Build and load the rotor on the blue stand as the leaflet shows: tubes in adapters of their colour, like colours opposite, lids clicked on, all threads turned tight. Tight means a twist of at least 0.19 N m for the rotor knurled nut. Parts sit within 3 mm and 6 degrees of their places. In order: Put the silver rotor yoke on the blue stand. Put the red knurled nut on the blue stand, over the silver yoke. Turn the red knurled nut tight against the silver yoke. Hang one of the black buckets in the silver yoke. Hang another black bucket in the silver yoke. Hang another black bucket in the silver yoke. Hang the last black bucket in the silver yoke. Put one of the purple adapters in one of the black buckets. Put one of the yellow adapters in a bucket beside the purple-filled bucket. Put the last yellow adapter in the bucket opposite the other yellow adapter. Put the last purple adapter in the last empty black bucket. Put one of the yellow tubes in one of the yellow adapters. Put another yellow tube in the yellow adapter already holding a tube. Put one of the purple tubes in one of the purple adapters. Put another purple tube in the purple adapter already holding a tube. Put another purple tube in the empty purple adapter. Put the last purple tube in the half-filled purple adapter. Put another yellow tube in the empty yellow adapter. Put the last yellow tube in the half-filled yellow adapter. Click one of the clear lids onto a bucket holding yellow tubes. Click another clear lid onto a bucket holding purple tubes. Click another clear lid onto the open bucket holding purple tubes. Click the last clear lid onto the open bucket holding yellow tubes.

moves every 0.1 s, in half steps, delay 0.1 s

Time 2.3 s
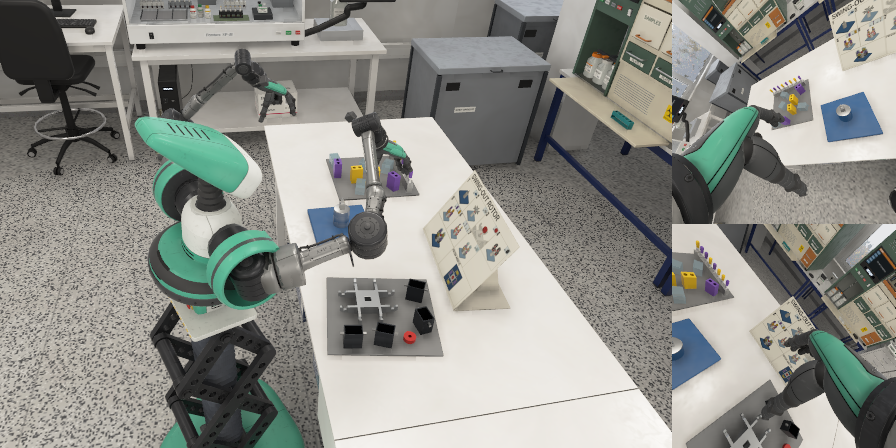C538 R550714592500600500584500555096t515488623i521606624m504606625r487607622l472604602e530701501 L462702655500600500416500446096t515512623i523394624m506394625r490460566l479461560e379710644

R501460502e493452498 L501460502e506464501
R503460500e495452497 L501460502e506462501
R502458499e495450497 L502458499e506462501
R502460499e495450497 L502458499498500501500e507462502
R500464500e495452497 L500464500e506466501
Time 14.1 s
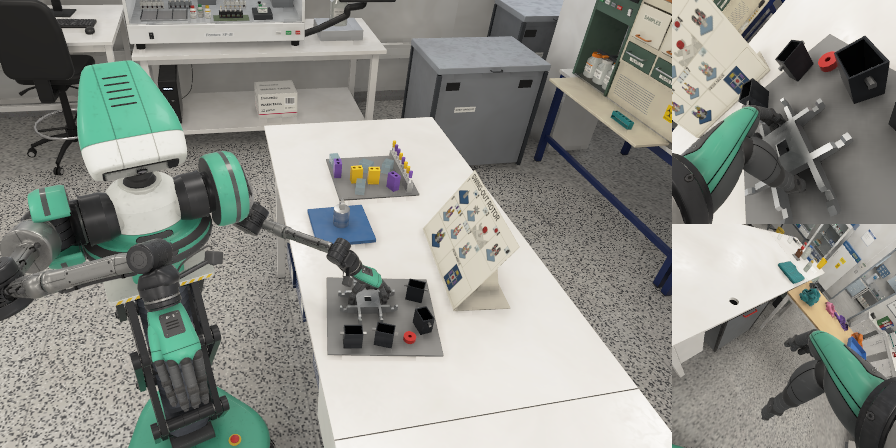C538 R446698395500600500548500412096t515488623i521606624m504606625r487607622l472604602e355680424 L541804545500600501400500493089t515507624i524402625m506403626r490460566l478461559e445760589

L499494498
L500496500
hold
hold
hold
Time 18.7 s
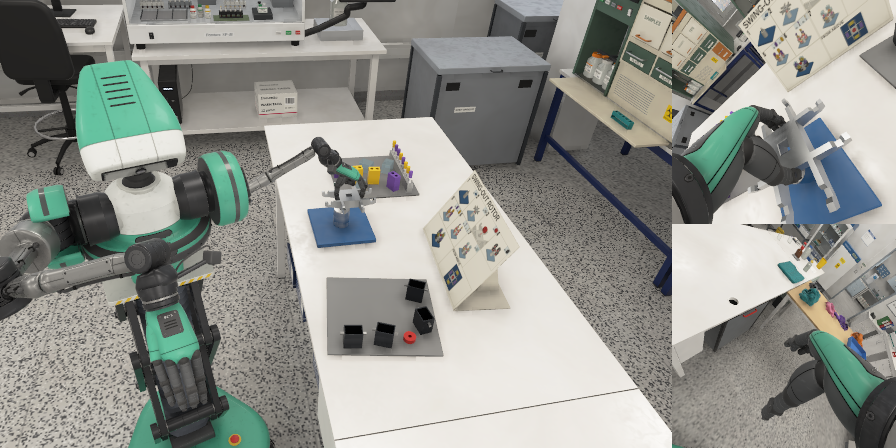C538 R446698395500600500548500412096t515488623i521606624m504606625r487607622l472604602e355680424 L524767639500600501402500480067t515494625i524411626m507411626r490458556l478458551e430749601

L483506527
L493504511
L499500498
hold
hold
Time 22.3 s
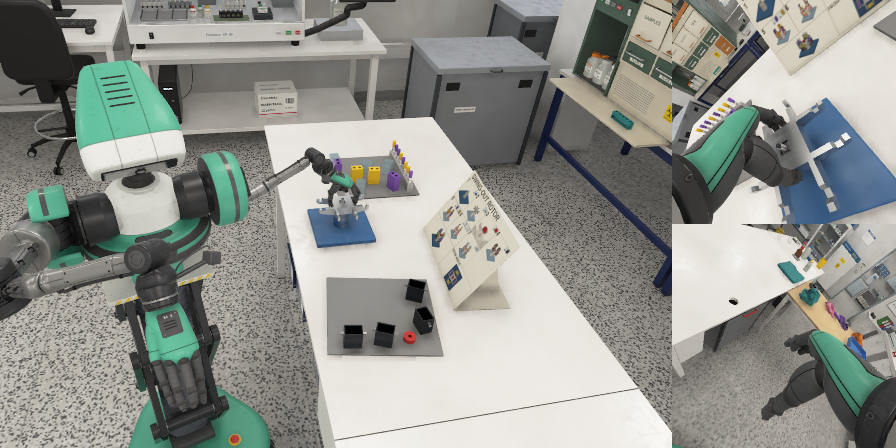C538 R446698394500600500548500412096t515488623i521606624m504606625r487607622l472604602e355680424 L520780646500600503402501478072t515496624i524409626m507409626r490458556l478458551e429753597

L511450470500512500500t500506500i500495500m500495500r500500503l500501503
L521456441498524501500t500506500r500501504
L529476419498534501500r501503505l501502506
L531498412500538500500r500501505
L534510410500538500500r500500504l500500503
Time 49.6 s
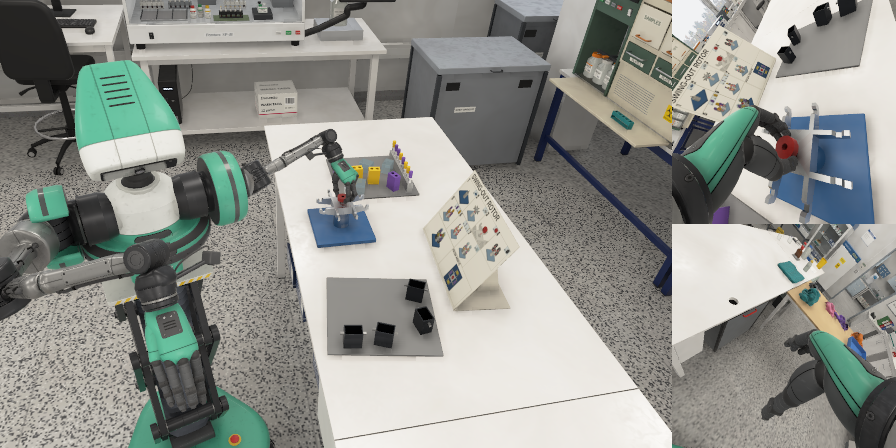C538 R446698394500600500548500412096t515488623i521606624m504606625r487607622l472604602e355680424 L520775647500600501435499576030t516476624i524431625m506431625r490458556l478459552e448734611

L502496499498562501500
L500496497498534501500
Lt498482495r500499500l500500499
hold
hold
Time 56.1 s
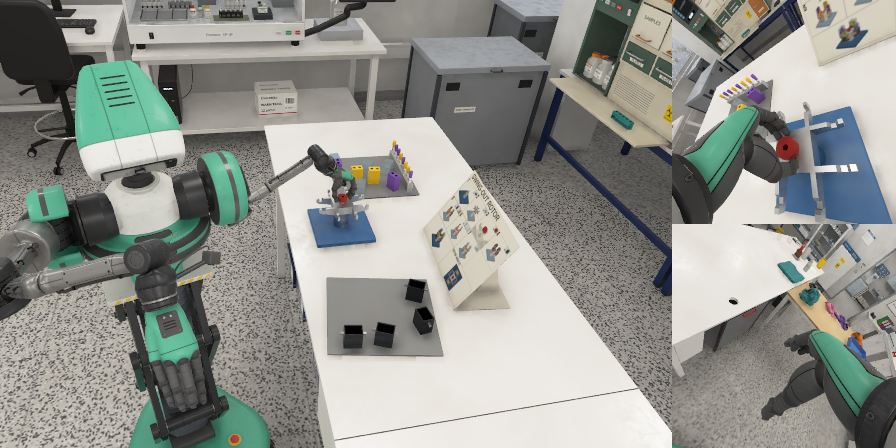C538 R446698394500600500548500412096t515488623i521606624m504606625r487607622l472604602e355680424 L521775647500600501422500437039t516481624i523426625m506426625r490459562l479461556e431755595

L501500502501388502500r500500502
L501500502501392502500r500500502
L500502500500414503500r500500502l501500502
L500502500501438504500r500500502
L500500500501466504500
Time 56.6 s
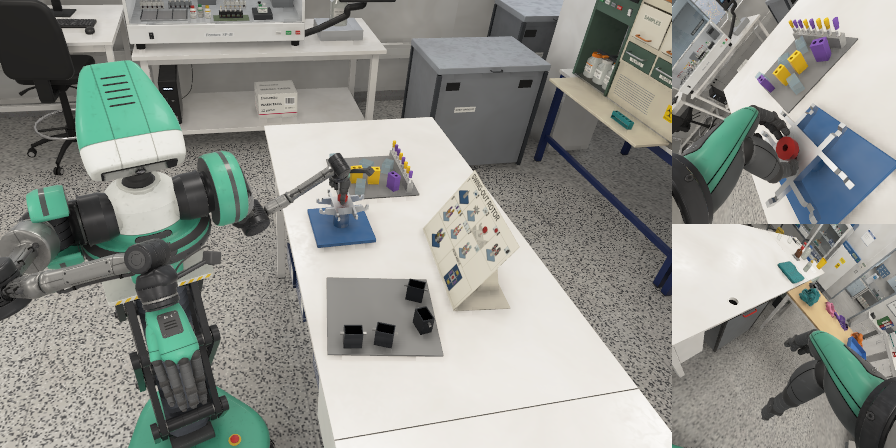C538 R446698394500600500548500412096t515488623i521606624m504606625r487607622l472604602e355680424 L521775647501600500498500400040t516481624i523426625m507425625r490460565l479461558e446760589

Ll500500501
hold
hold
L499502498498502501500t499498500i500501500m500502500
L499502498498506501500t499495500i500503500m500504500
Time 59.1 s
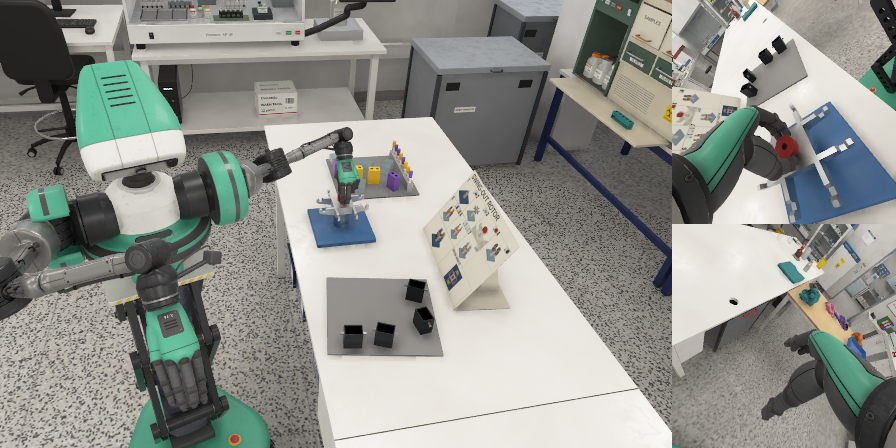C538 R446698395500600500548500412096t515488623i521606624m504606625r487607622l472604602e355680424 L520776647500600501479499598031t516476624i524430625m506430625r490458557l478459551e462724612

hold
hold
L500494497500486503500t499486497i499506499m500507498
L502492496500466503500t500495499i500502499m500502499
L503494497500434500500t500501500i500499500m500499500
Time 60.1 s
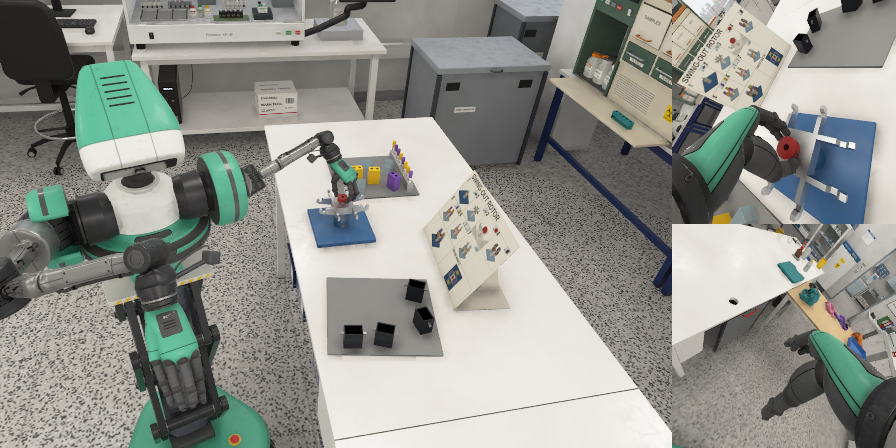C538 R446698394500600500548500412096t515488623i521606624m504606625r487607622l472604602e355680424 L521775647499600501411499545037t516479624i524427625m507427625r490458556l478459551e441739609

L502502499502390499500t500502500r500501502l500501501e463570440
L500502500502388499500t499501500r500503503l501503503
L498502501502388499500i500499500r500502506l500502505
L500502500501388502500l500501503e511540460
L500502500501390502500r500500503l500500502
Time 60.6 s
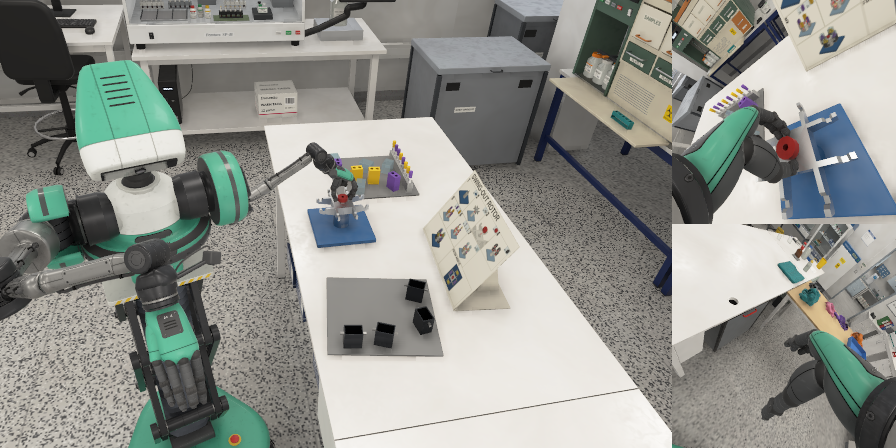C538 R446698394500600500548500412096t515488623i521606624m504606625r487607622l472604602e355680424 L521775647500600500413500451041t515481624i524426625m507425625r490460561l478461555e431754596

L503502500501390502500r500500502l501500502
L501502502503388503500r500500502
L501500502503392503500r500500502
L500500500503412503500r500500502l500500502
L500500500501438504500
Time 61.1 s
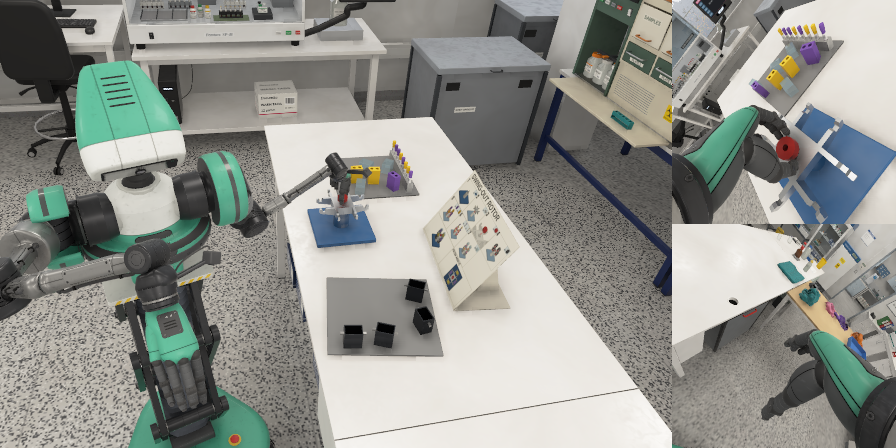C538 R446698394500600500548500412096t515488623i521606624m504606625r487607622l472604602e355680424 L521775647501600501490501400041t515481624i524425625m507425625r490460564l479461557e445761588

L499502498500468503500r500500502l500500502
L499500498500488503500
hold
hold
L498502501500502500500t500497500i500502500m500503500
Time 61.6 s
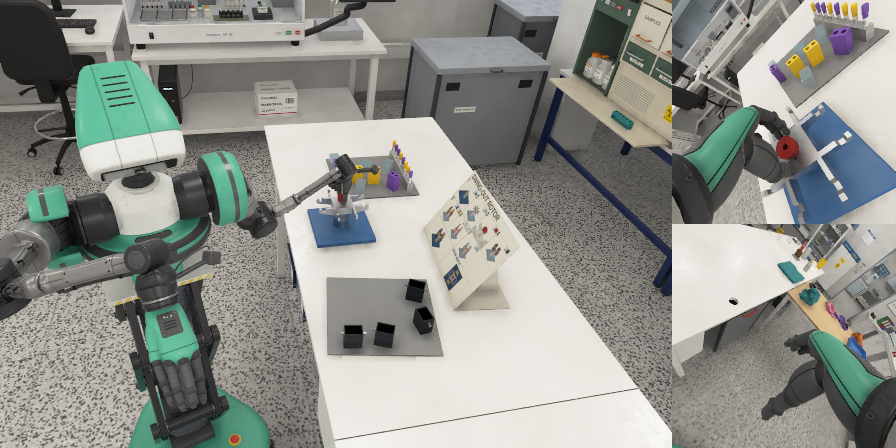C538 R446698394500600500548500412096t515488623i521606624m504606625r487607622l472604602e355680424 L521775647499600501511501401041t515481624i524425625m507425625r490460566l479461560e452760587

L500502503500506500500t500495500i500504500m500505500
L501502502500512500500m500505500
L500500500500522500500t500499500i500504500m500505500
L498500501498556501500i500499500m500501500
L498500501497590500500t500492499i500502500m500504499r500499498l500500499e426498514
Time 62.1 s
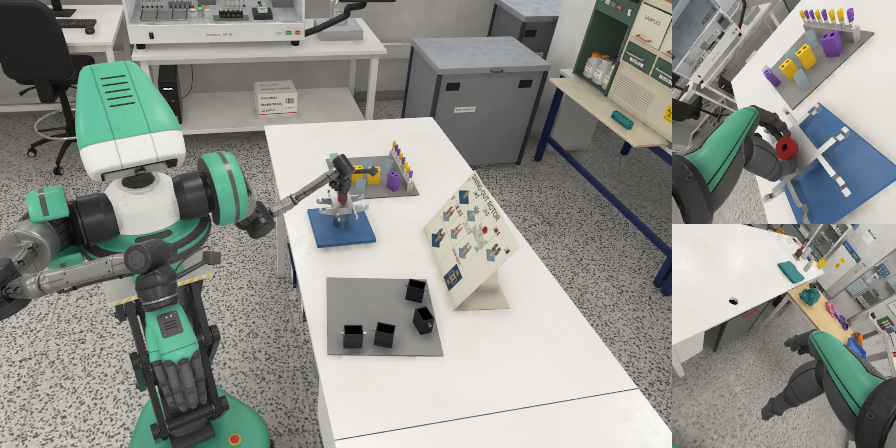C538 R446698394500600500548500412096t515488623i521606624m504606625r487607622l472604602e355680424 L521776647499600500491500400034t516479625i524430625m507430626r490460566l479461560e448761588

L500500500499610498500t500483496i499505499m499506497r500500497l500500497
L497498500499614498500t500479494i499508498m499509496l501500497
L498498501499614498500t500481495r500500497
L500498503499614498500t500481495i499509498m500511497r500500497l501499497
L500496503499614496500t499481495
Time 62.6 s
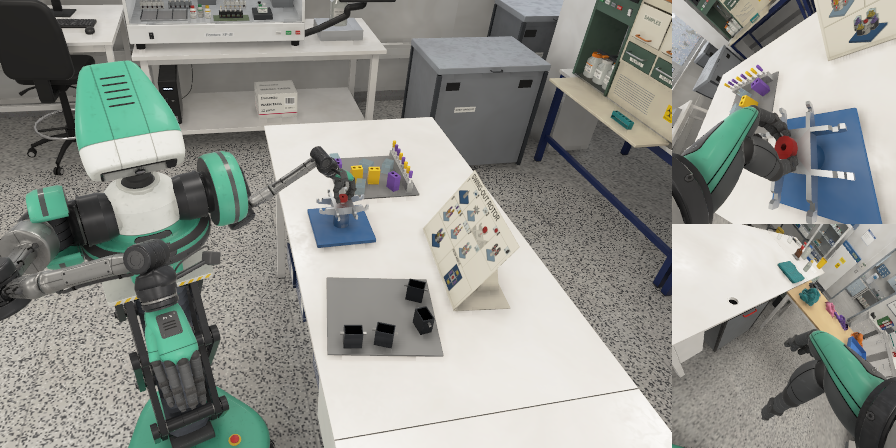C538 R446698394500600500548500412096t515488623i521606624m504606625r487607622l472604602e355680424 L521776646498600501417498444030t517476624i523431625m506431625r491460563l479461556e434757593

L500496503497614497500r500500497l500500498
L500496503497614497500m500510497r500500497l500500498e534450547
L500496503497616497500
L501496502499616498500t498481495r499499498l500499498
L501496502499616498500
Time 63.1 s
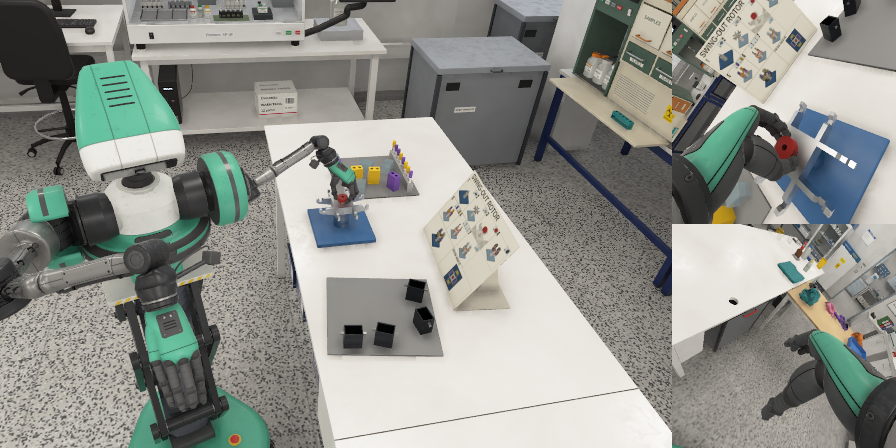C538 R446698394500600500548500412096t515488623i521606624m504606625r487607622l472604602e355680424 L520776647499600501413499550030t517476624i524431625m506431625r490460558l479460553e441742607

L501494502499614498500
L500494500499610498500t497481495r500499499l500499499
L502494499500590500500
L502494499498564501500
L502494499498534501500t497483495i499508498r500499499
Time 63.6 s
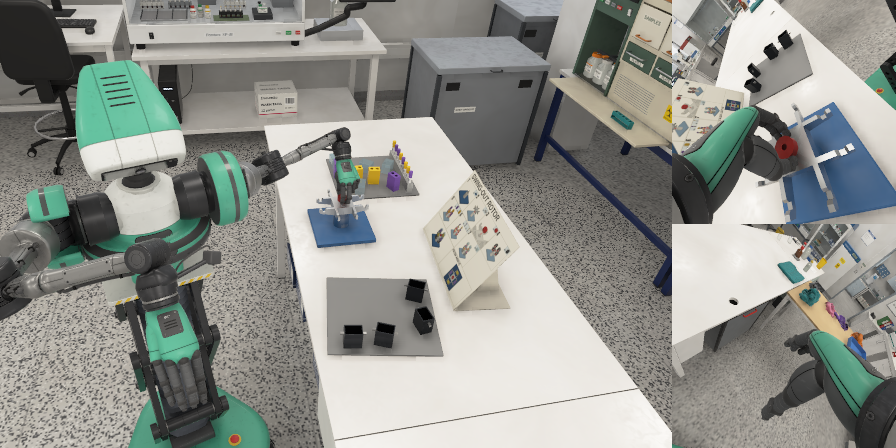C538 R446698395500600500548500412096t515488623i521606624m504606625r487607622l472604602e355680424 L520776647500600501474499597030t517476624i524431625m506431626r490459557l478459551e460726612

hold
Lt497484496m500510497r500499499
hold
L503494497500498500500t498488497i499506499m500507497
L503492497502486499500t499496499i500502500m500503499
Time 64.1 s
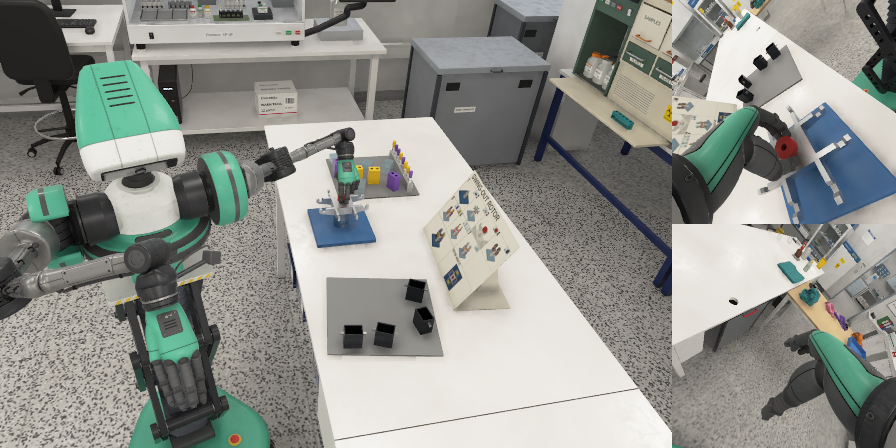C538 R446698395500600500548500412096t515488623i521606624m504606625r487607622l472604602e355680424 L520776647500600500483500599030t516476624i524431625m506430626r490458556l478459551e466722611

L505492496503466500500t501500500i500499500m500499500
L503494497503434500500t500501500i500499500
L502498499502406499500t500501500i500498500m500498500
L497500500499392498500t500501500i500497500m500497500
L499500498499388498500t501502500i500496500m500496500e408580464
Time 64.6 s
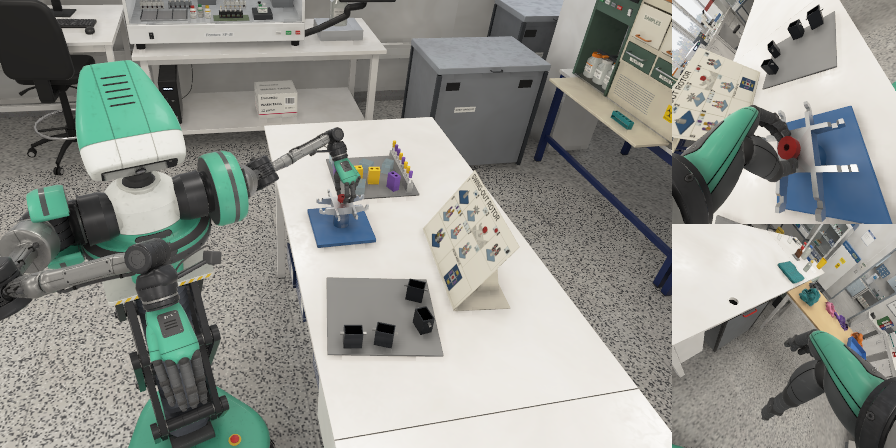C538 R446698395500600500548500412096t515488623i521606624m504606625r487607622l472604602e355680424 L521775647500600502437498577035t515479624i524429625m506429626r490458556l478459551e452732611

L500502500499388498500t501502500i500498500
L502502499500388497500i500499500r500501502l500501502
L500502500502390499500t499501500r500502506l500502505
L499502498502390499500l500501504e465548454
L500502500500390500500i500499500
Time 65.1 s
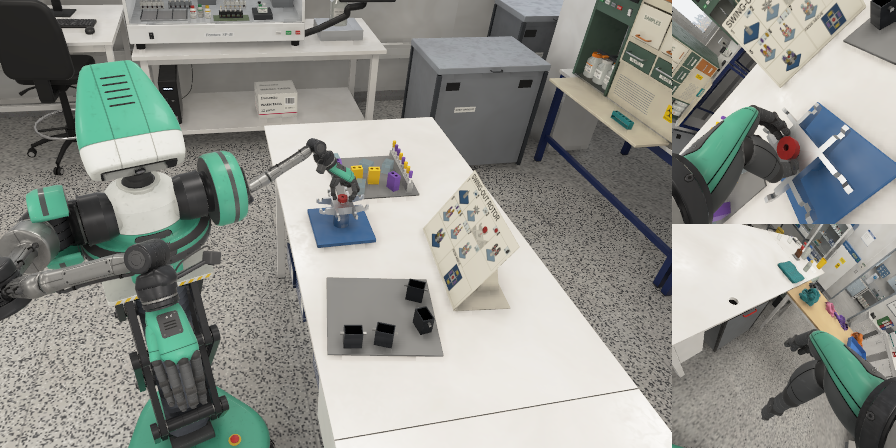C538 R446698394500600500548500412096t515488623i521606624m504606625r487607622l472604602e355680424 L521775647499600502401499490040t516481624i524426625m506425626r490459560l478460554e432749601

L502500499500388500500r500500502l500500502
L502502499502388499500r500500502e530536465
L502502499502388499500r500500502
L501502502501388502500r500500502l501500502
L501500502500392503500r500500502
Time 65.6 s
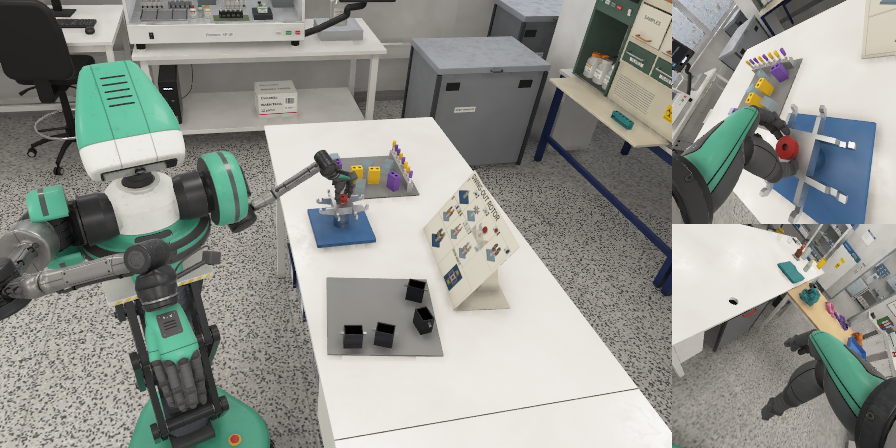C538 R446698394500600500548500412096t515488623i521606624m504606625r487607622l472604602e355680424 L521776647501600501454501411041t515481624i524425625m506425626r490460564l478460557e435759591

L500500500500414503500r500500502
L499500498500438503500l500500501
L499500498501468504500
L500500500500488503500l500501501
hold
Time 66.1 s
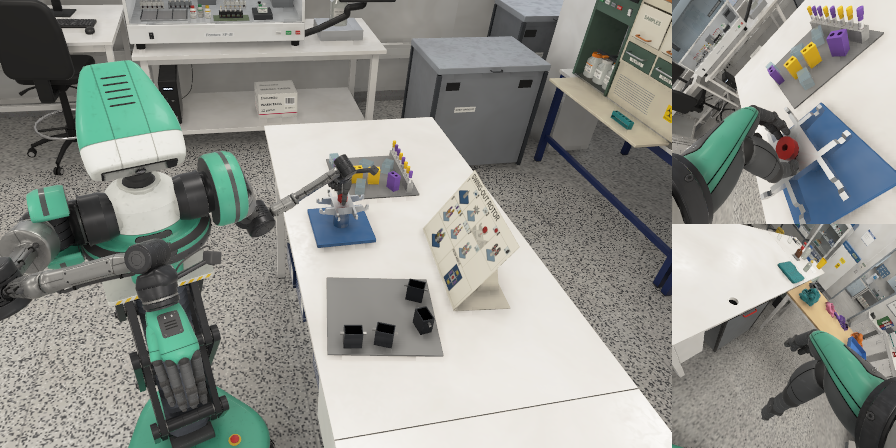C538 R446698394500600500548500412096t515488623i521606624m504606625r487607622l472604602e355680424 L521776647500600501509501400041t515481624i524425625m506425626r490460566l479460559e450760588

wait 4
L502500499
hold
L500500500
hold
hold
L500500500500502500500t500495500i500505500m500506500
L498498501500504500500
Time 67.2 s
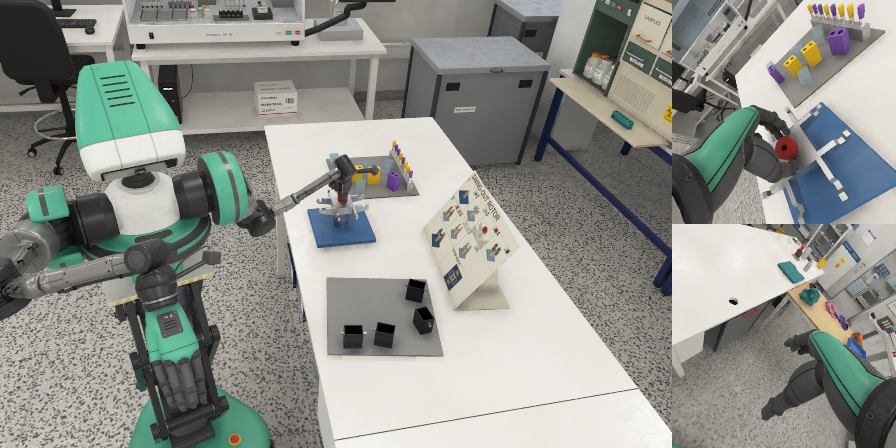C538 R446698394500600500548500412096t515488623i521606624m504606625r487607622l472604602e355680424 L521776647500600501509501400041t515481624i524425625m506425626r490460566l479461560e451760588

L497498500500510500500t499495500i500505500m500506499
L497498500500522500500i500501500m500502499
L500500500500556500500t500491498i499503499m500505498r500500498l500499498
L500500500500590500500t501485496i499507498m500508497r500500497l501500497e426496514
L500498500500608500500t501482495i499508498m500509497l501499497
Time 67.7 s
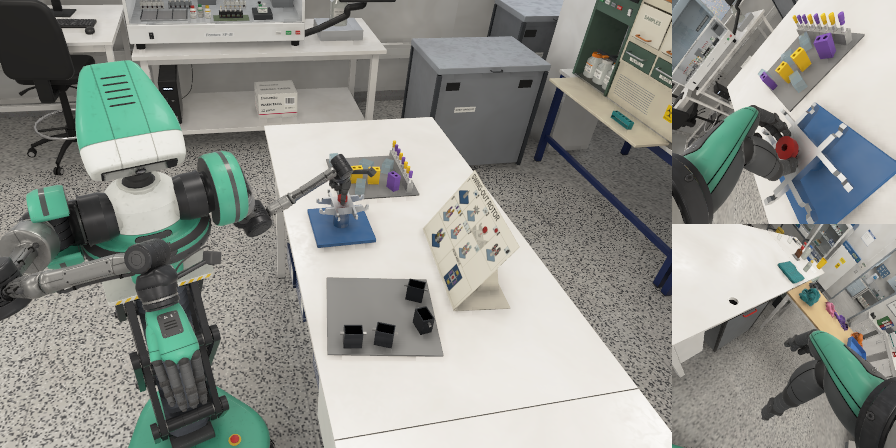C538 R446698394500600500548500412096t515488623i521606624m504606625r487607622l472604602e355680424 L521776647499600501489501401032t515478625i524430625m506430625r490460566l479461559e446760589

L498498501499612498500t501481495m500509497r500500497l501499497
L500498500499612498500t500480495i499509498m500511497r500500497
L500498500500612497500t500481495l500500498
L500498500499612498500r500500497l500500498
L500498500499612498500
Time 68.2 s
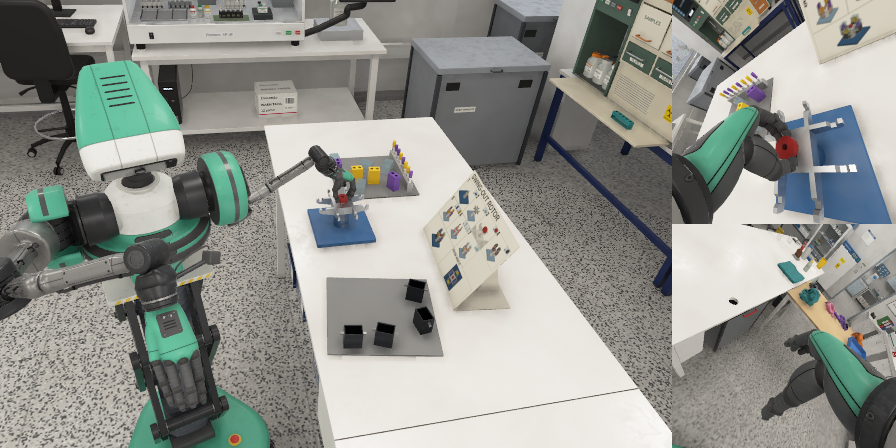C538 R446698394500600500548500412096t515488623i521606624m504606625r487607622l472604602e355680424 L521776647499600502412500453030t516476624i524432625m506431625r490460561l479460555e430754596

L500498500499612498500i499508498m499510497r500499497l500499498
L500496500499612498500e557450544
L500496500497612500500t499482496i499507499m500509497l500499498
L502496499497614500500t499483496r499499498
L502496499500614500500l500499499
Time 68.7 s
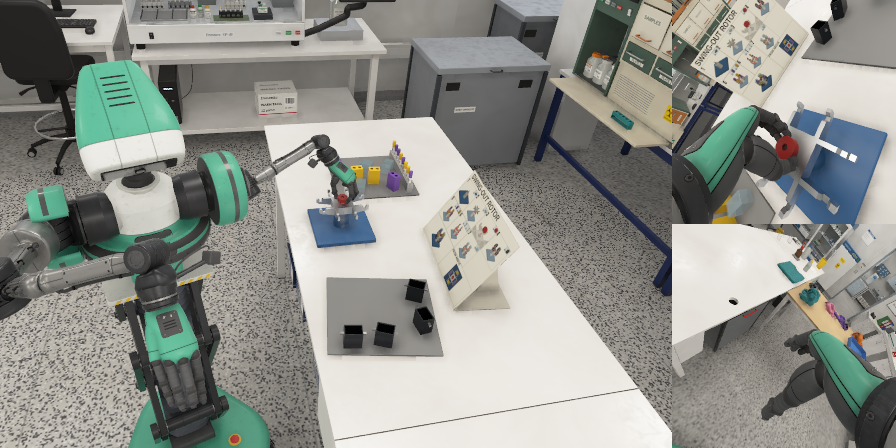C538 R446698394500600500548500412096t515488623i521606624m504606625r487607622l472604602e355680424 L520776647500600502412499547030t516476624i524431625m506431625r491459558l479459552e439741607

L502496499500608500500t499485496i499506498m500508497r499499499
L502496499498588501500t498487497m500507498r500498499
L502496499498562501500t498488497i499505499m500506498
L500494497501534502500
L500494497501514502500t498487497m500507498
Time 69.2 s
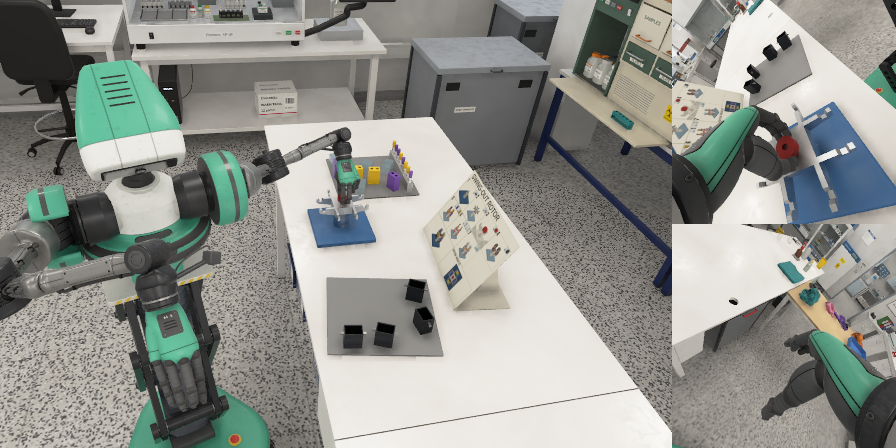C538 R446698394500600500548500412096t515488623i521606624m504606625r487607622l472604602e355680424 L521776647501600501475500597030t516476624i524431625m506431626r490457556l478458551e462725612

hold
Lt498491498i499503499m500505498
L502496499500498500500t498493499m500504499
L502496499500484500500t499498500i500501500m500501500
L502496499498466501500t500500499i500499500m500499500
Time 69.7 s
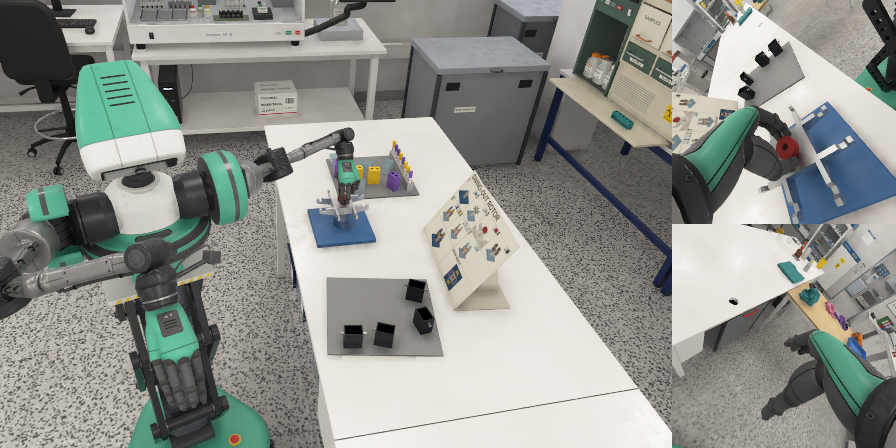C538 R446698395500600500548500412096t515488623i521606624m504606625r487607622l472604602e355680424 L521776647501600501480499598031t516477625i524431625m506431626r490457556l478458551e464723611

L500498500500434500500t500501500
L498500501500406500500t501501500i500498500m500498500
L497500500500392500500t501501500i500497500m500497500
L497500500500388500500t501503500i500496500m500495500
L499502498500388500500t500502500e416570458
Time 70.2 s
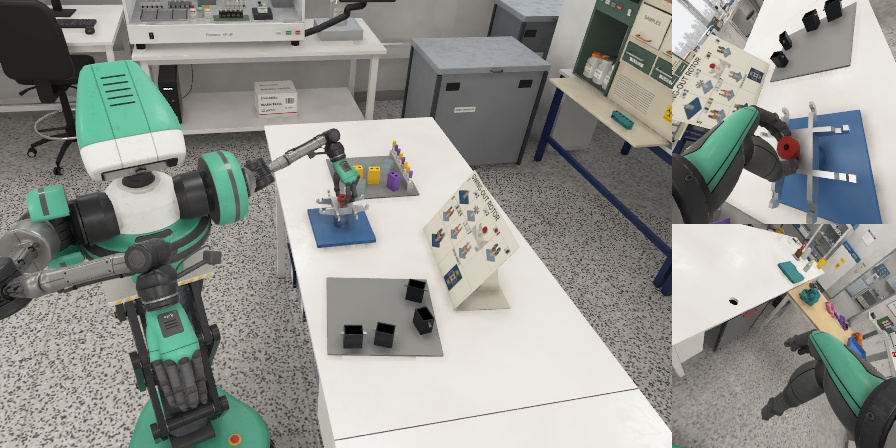C538 R446698395500600500548500412096t515488623i521606624m504606625r487607622l472604602e355680424 L521775647499600501421499561037t516480625i524428625m506428626r490457556l478458551e441739608

L500502497500388497500r500501502l500501501e443578443
L502502499502388499500t499500500r500502504l500502503e463572440
L501500502502388499500r500504505l501502506
L501502502501390502500r500502506l500501504
L500502500501390502500r500500504e514540460
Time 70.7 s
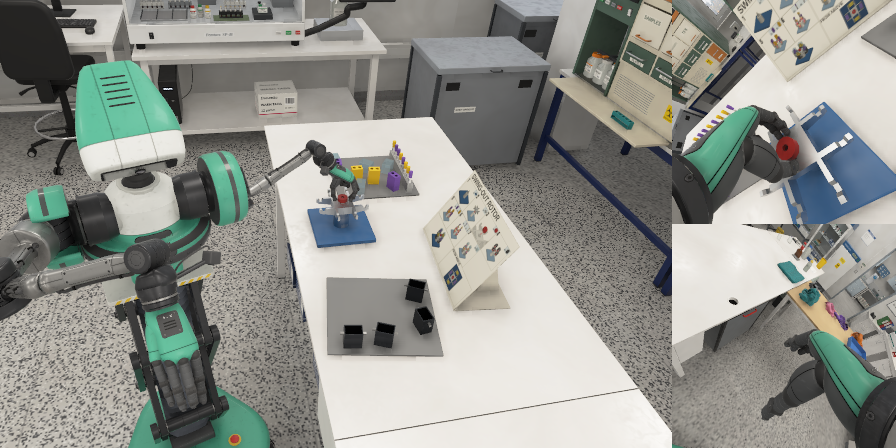C538 R446698394500600500548500412096t515488623i521606624m504606625r487607622l472604602e355680424 L521776647500600501406500467041t516482625i524425625m506425626r490460560l478460555e431754596

L500500500501388502500r500499503l500500502
L500500500503388500500r500500502
L503500500501388502500r500500502
L500502500503392503500r500500502l501500501
L500500500503412503500
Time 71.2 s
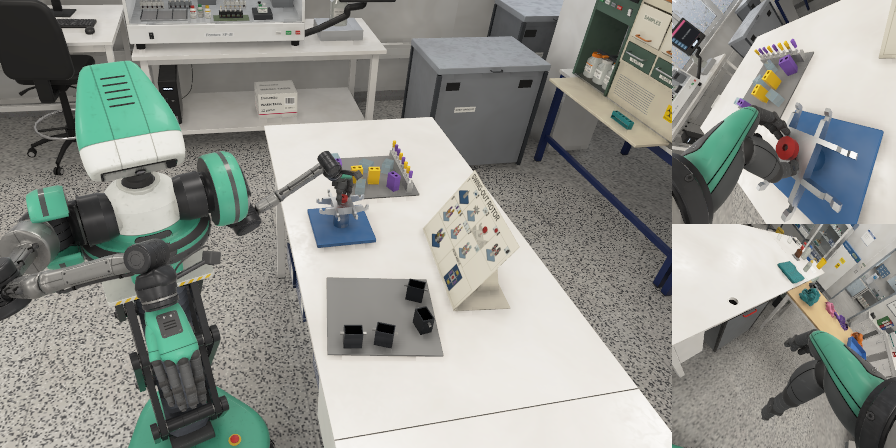C538 R446698394500600500548500412096t515488623i521606624m504606625r487607622l472604602e355680424 L521776647501600500466500406041t515482625i524425625m506425626r490460565l478460558e441761589

L500500500503438503500l500500501
L500500500500468503500l500501501
hold
hold
hold
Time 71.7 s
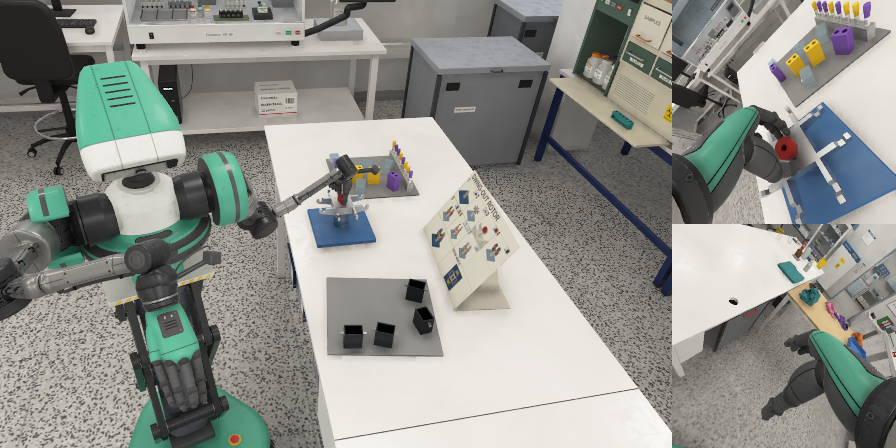C538 R446698394500600500548500412096t515488623i521606624m504606625r487607622l472604602e355680424 L521776647500600501513501401041t515482625i524425625m506425626r490460566l479461559e453760587

hold
L499500498t500494500i500505500m500506500
L499498498501504502500
L497498500500512500500i500505500m500506500
L497498500500524500500t500497499i500501500m500502499
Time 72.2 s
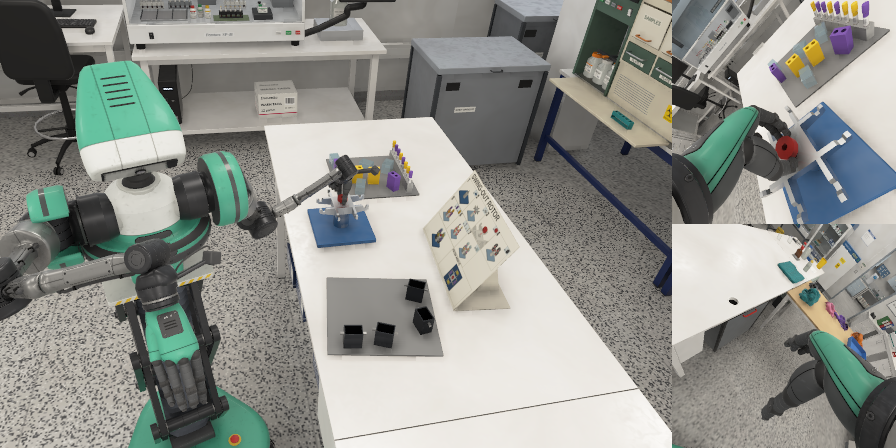C538 R446698394500600500548500412096t515488623i521606624m504606625r487607622l472604602e355680424 L521776647499600501511501401033t516478625i524430625m506429626r490460566l479461559e452760587

L500500500500556500500t500490498i499504499m500506498r500500498l500499498
L500500500498590501500t500482495i499508498m500508496r500500497l501500497e426496514
L498500501497610500500t500481495i499509498m500509497l501499497
L498498501499614498500t500480495i499509498m500510497r500500497l501499498
L498498501500614497500r500500497l500500498
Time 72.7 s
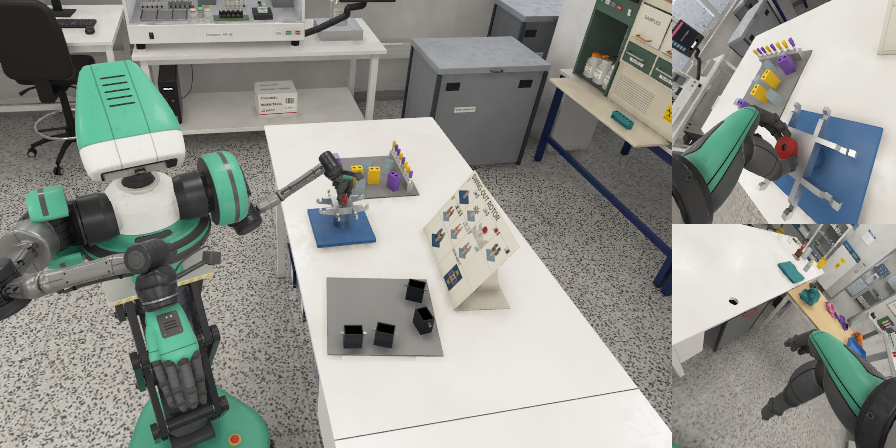C538 R446698394500600500548500412096t515488623i521606624m504606625r487607622l472604602e355680424 L521776647498600500447499415030t517476624i524431625m507430625r490460563l479460556e440760590

L498498501499614498500l500500498
L498498501499614498500t499481495r500500497l500500498
L501498502497614497500t499482495i499508498m499509497l500499498
L501498502497614497500t499483495i499507498r500499497l500499498e534452547
L501498502499616498500t499484496m500508498l500499498
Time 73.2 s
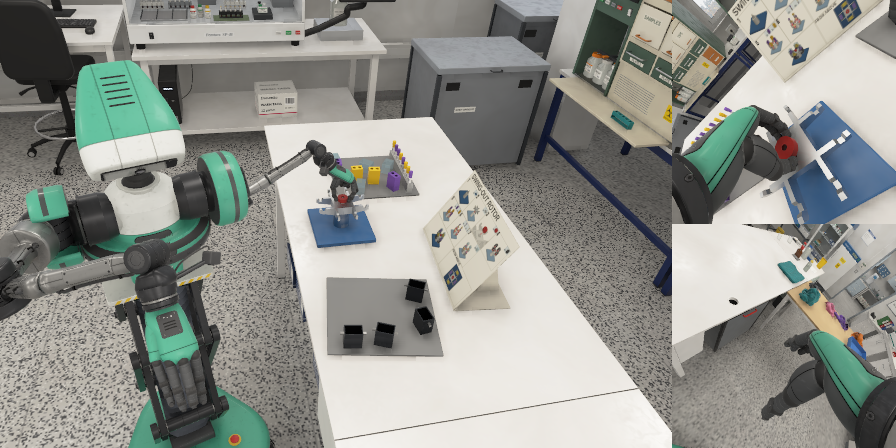C538 R446698394500600500548500412096t515488623i521606624m504606625r487607622l472604602e355680424 L520776646499600501400499509030t517476624i524431625m506431625r490459559l479459553e434748602

L501498502499616498500r500499498l500499498
L503496500497614500500t498484496
L503496500497614500500r499499499
L503496500499612498500
L502496499500590500500
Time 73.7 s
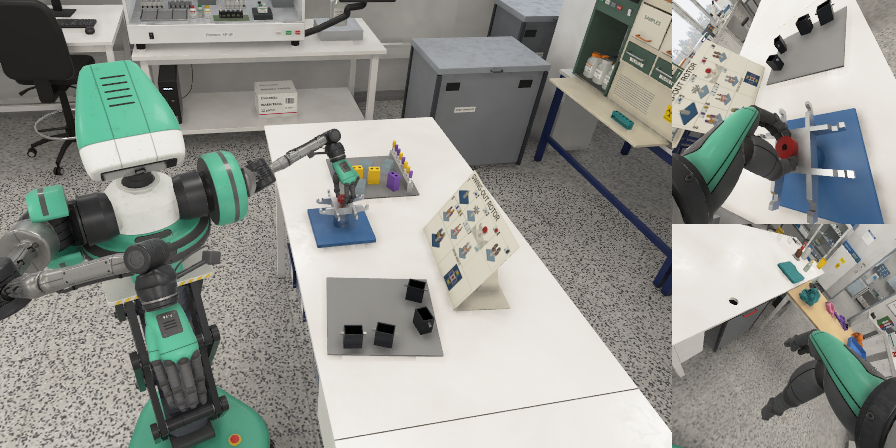C538 R446698394500600500548500412096t515488623i521606624m504606625r487607622l472604602e355680424 L520776647500600501446499584030t517476624i524431625m507430626r490458557l478458551e449734611

L503496497500562500500
L503496497498534501500
hold
Lt498485496i499506499r500499499
hold
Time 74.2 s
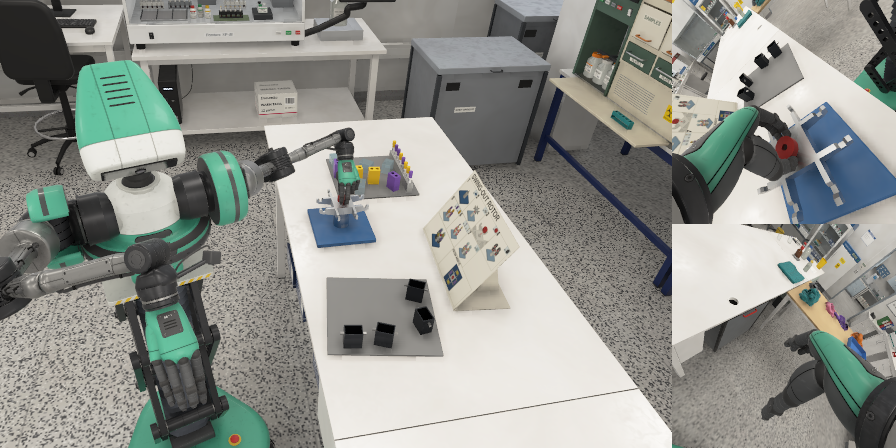C538 R446698395500600500548500412096t515488623i521606624m504606625r487607622l472604602e355680424 L520776647500600500482500598030t516476624i524431625m507430626r490458556l478458551e465723611

L503496497501498502500t498489497i499505499m499506498
L503496497503486500500t499496499i500502499m500502499
L503496497502466499500t500501500i500499500m500499500r500501501
L503496497502434499500t500501500m500499500
L502498499500406500500t500501500i500498500m500498500
L500500500500392500500t501501500i500497500m500497500
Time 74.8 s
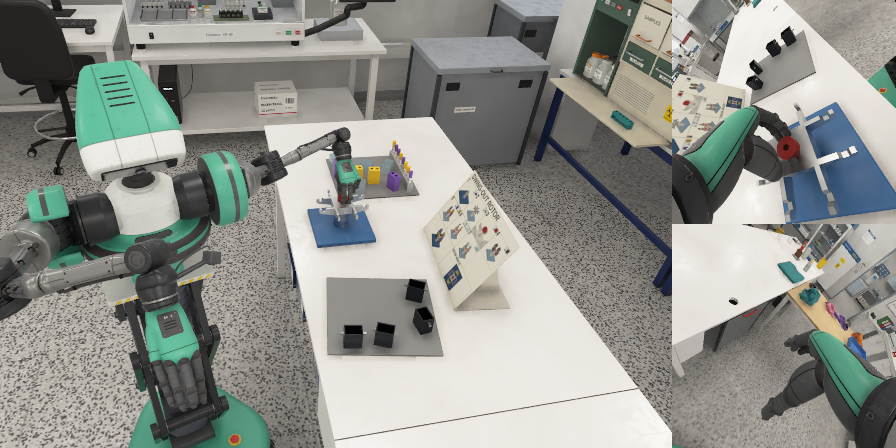C538 R446698394500600500548500412096t515488623i521606624m504606625r487607622l472604602e355680424 L521776647500600502459498591034t516479625i524430625m507430626r490458557l478458551e456729612

L499500498499388498500t501502500i500496500m500496500e407578465
L499500498500388497500i500498500
L499502498500388497500
L500502500502390499500m500499500r500500502l500501502e448552452
L502502499502390499500t499500500i500499500r500502503l500501503
